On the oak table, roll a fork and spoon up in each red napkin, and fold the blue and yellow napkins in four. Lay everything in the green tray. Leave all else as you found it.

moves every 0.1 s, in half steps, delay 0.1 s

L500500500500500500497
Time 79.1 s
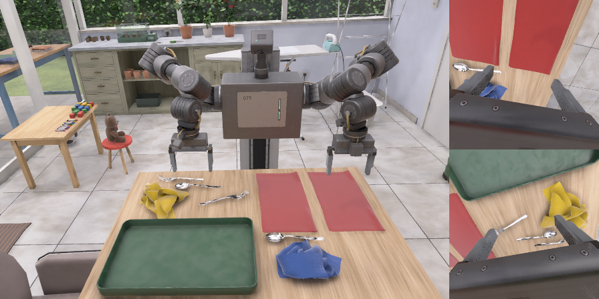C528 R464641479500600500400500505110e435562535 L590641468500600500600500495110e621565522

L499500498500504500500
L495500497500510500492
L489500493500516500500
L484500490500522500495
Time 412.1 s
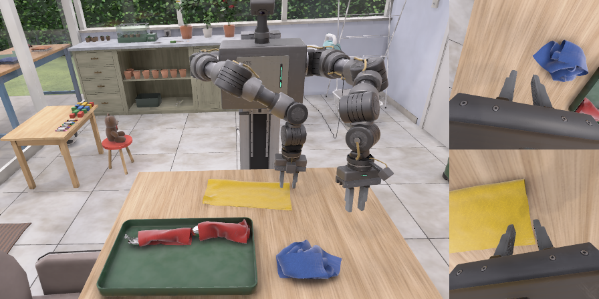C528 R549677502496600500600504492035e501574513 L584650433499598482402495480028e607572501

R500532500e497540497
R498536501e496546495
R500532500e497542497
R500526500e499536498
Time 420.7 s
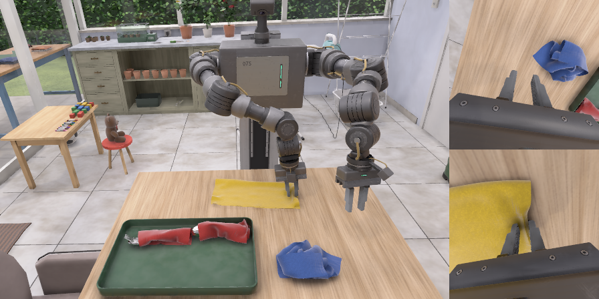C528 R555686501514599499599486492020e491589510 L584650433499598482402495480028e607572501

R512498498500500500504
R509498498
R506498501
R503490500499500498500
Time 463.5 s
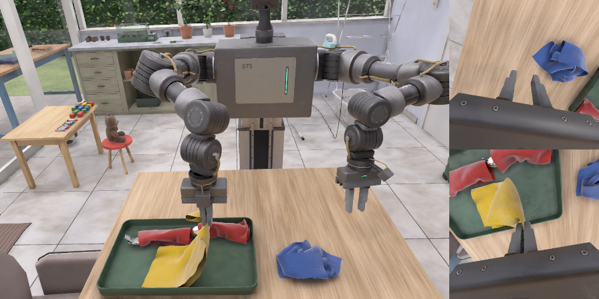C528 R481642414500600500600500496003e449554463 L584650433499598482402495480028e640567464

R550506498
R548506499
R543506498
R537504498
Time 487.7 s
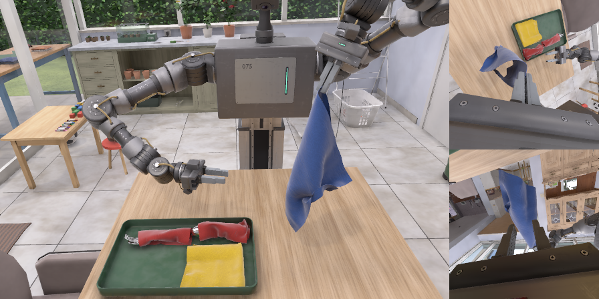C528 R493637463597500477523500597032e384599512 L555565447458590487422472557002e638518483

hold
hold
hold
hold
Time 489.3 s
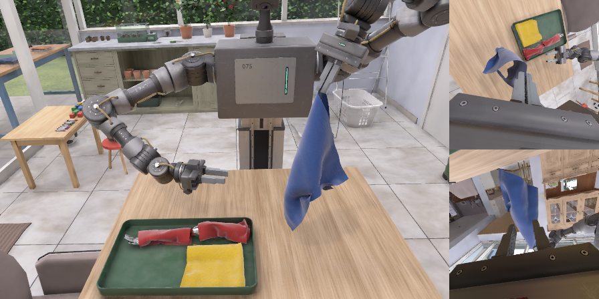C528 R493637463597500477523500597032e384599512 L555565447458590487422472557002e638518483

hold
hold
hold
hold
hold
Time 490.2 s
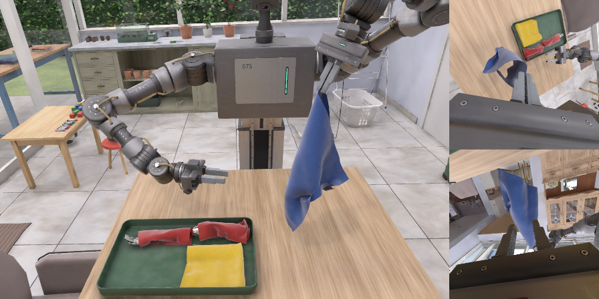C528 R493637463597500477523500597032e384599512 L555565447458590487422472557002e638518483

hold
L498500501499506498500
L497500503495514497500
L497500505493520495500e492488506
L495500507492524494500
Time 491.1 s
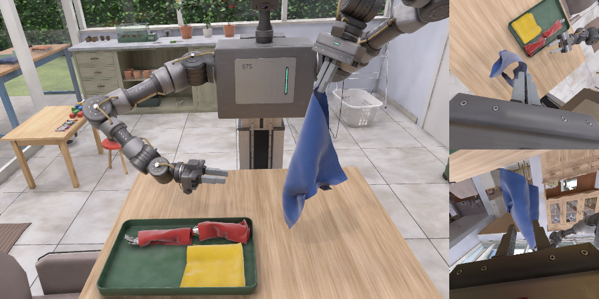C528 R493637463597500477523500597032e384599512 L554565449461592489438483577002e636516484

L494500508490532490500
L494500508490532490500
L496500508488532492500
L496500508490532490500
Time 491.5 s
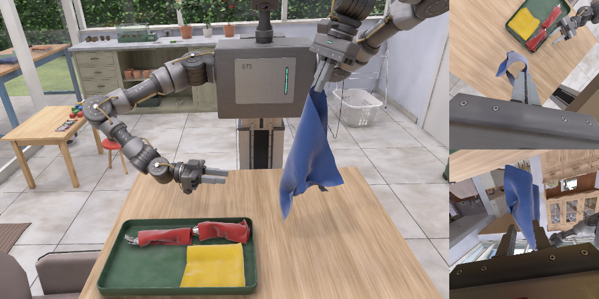C528 R493637463597500477523500597032e384599512 L553565450466593490455493589002e633513485

L496500508491534492500
L494500508491534492500
L495500507491534492500
L496500508492532491500
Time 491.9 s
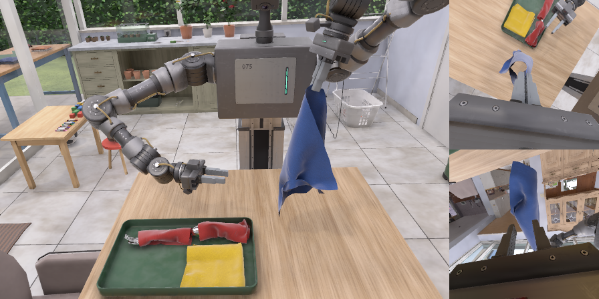C528 R493637463597500477523500597032e384599512 L552565452469595491477501597002e630511486

L496500508492532491500
L495500509492534491500
L495500507491534492500e483484511
L495500507491532492500e486484511
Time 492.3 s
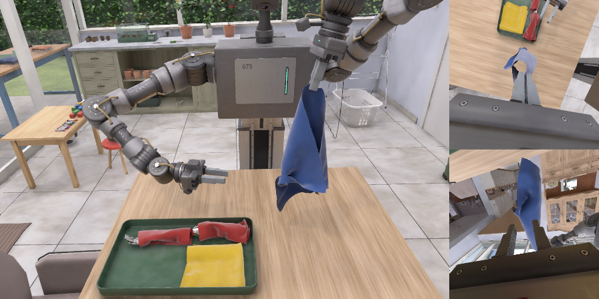C528 R493637463597500477523500597032e384599512 L551565453473596493500507600002e627508486

L496502508491532492500e485484510
L495500509494534492500
L496500508494534492500
L495500507495534494500
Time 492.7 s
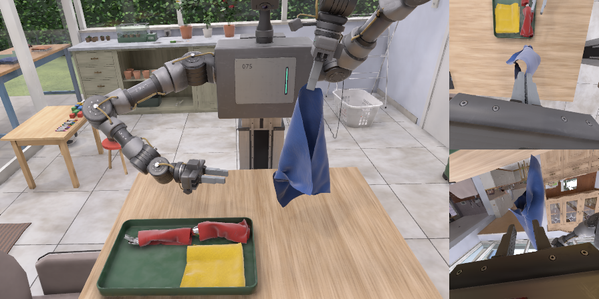C528 R493637463597500477523500597032e384599512 L550565455477597493523512597002e624505488

L496500508493534495500
L496500508493536495500
L496500508493534495500
L495500507495534494500
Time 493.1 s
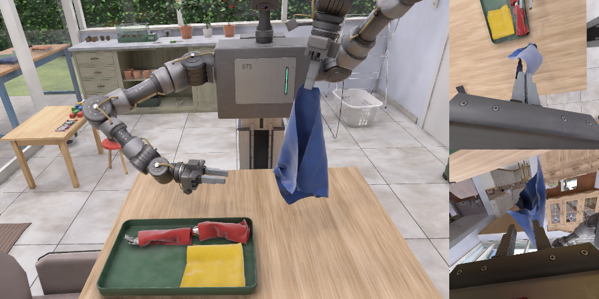C528 R493637463597500477523500597032e384599512 L549566456479598494545515588002e622504489

L494500508495534494500
L494500508495534494500
L495500509495534494500
L495500509493536495500
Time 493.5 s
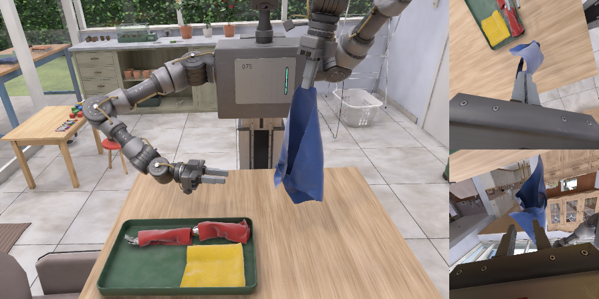C528 R493637463597500477523500597032e384599512 L548566458482598495565515575002e619502490

L495500509493536495500
L495502509493534495500
L495500509496534495500
L493500511496534495500
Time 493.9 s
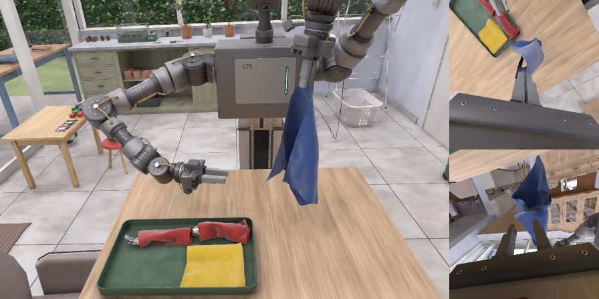C528 R493637463597500477523500597032e384599512 L547566460484599495581516556002e617500492

L495500512496534495500
L495500512496534495500
L493500514495536497500
L492500512496536498500
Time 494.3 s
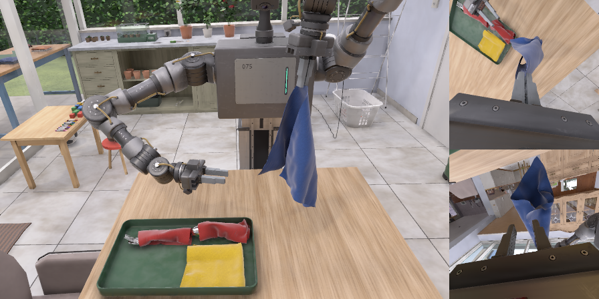C528 R493637463597500477523500597032e384599512 L546566462486599496593514535002e615499493

L491502515496536498500
L493502514496534498500
L493500514496530498500e496490514
L492500512496526498500
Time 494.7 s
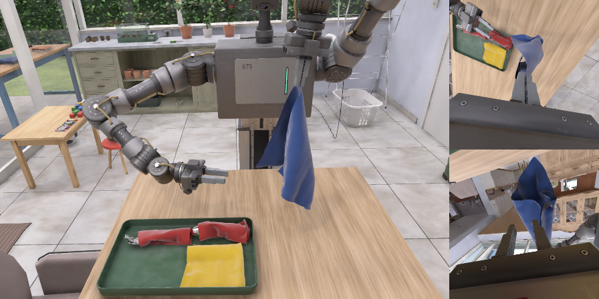C528 R493637463597500477523500597032e384599512 L544566464487599496598514511002e614498494

L493500511497520500500
L496500508497516500500
L500500503
hold
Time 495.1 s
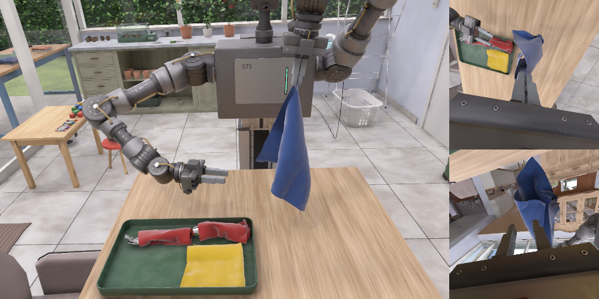C528 R493637463597500477523500597032e384599512 L543566466487599496599513498002e613496496

hold
hold
hold
hold
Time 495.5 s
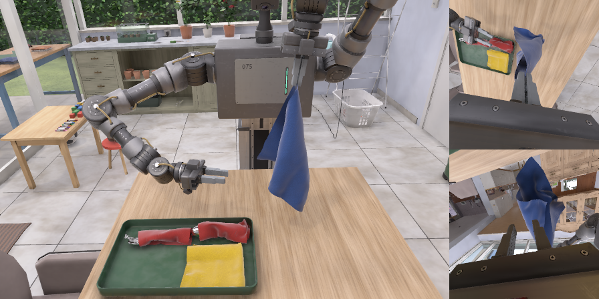C528 R493637463597500477523500597032e384599512 L543566466487599496599513498002e613496496

hold
hold
hold
hold
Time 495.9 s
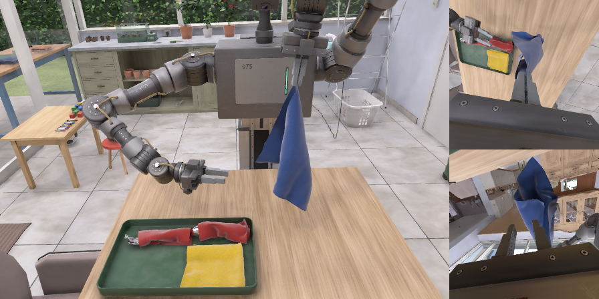C528 R493637463597500477523500597032e384599512 L543566466487599496599513498002e613496496

hold
hold
hold
hold
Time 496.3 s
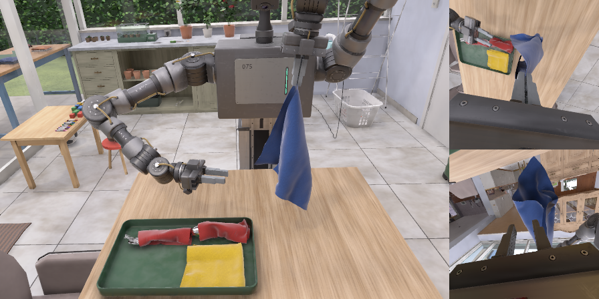C528 R493637463597500477523500597032e384599512 L543566466487599496599513498002e613496496

hold
hold
hold
hold
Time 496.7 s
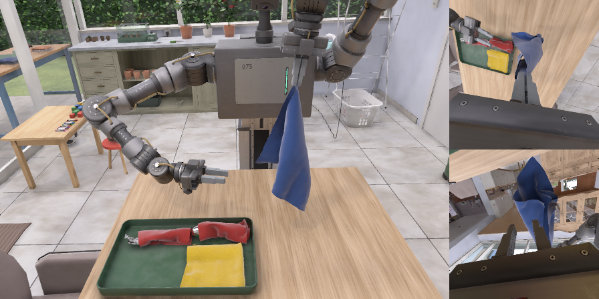C528 R493637463597500477523500597032e384599512 L543566466487599496599513498002e613496496

hold
hold
hold
hold
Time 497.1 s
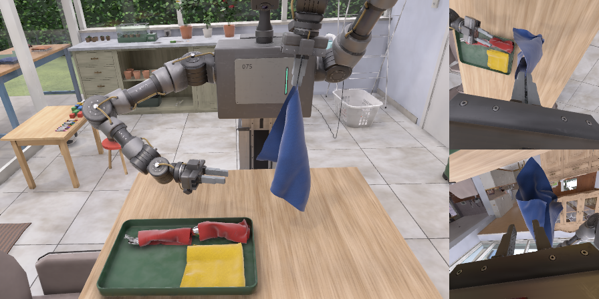C528 R493637463597500477523500597032e384599512 L543566466487599496599513498002e613496496

hold
hold
hold
hold
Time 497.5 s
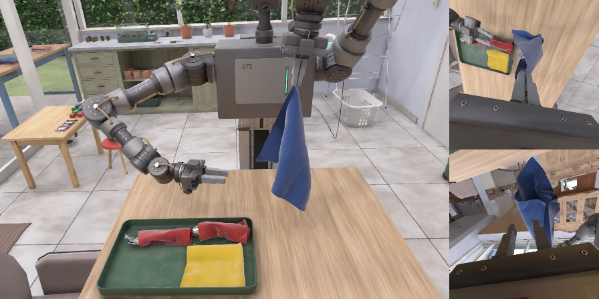C528 R493637463597500477523500597032e384599512 L543566466487599496599513498002e613496496

hold
hold
hold
hold
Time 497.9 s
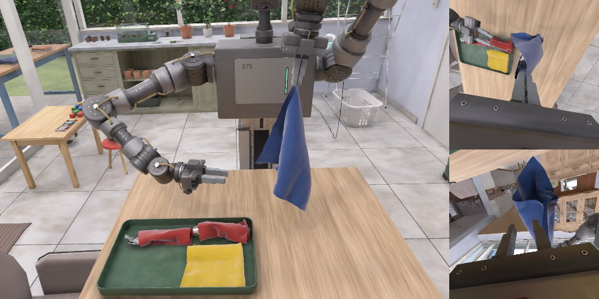C528 R493637463597500477523500597032e384599512 L543566466487599496599513498002e613496496

hold
hold
hold
hold
hold
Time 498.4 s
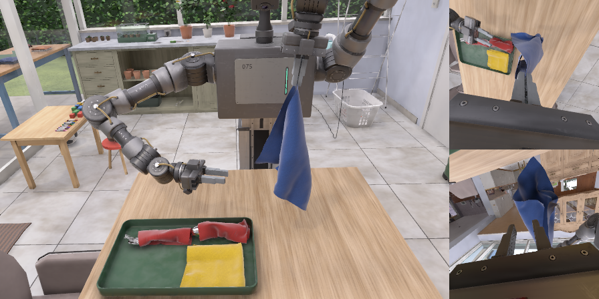C528 R493637463597500477523500597032e384599512 L543566466487599496599513498002e613496496

hold
hold
hold
hold
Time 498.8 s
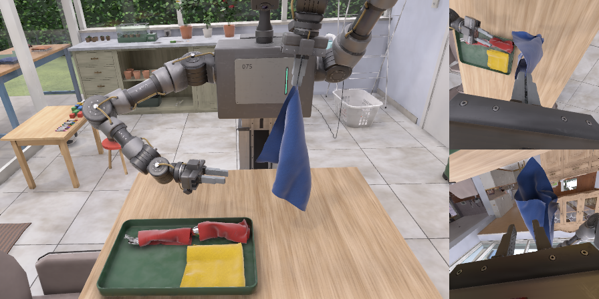C528 R493637463597500477523500597032e384599512 L543566466487599496599513498002e613496496

hold
hold
hold
hold
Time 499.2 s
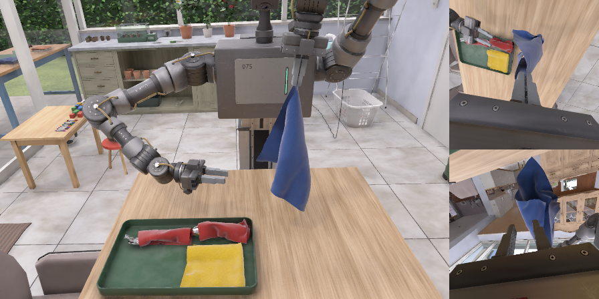C528 R493637463597500477523500597032e384599512 L543566466487599496599513498002e613496496

hold
hold
hold
hold
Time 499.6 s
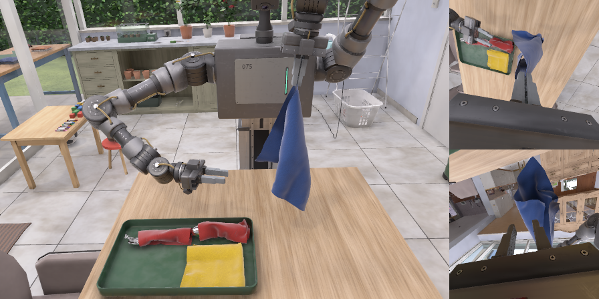C528 R493637463597500477523500597032e384599512 L543566466487599496599513498002e613496496

hold
hold
hold
hold
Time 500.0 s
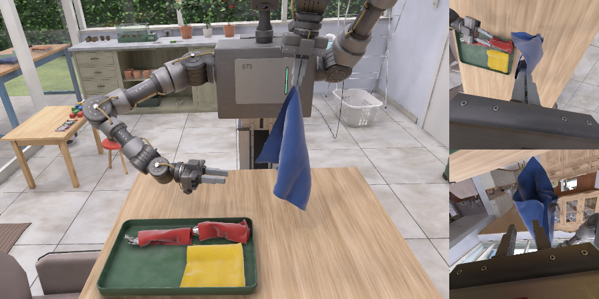C528 R493637463597500477523500597032e384599512 L543566466487599496599513498002e613496496

hold
hold
hold
hold
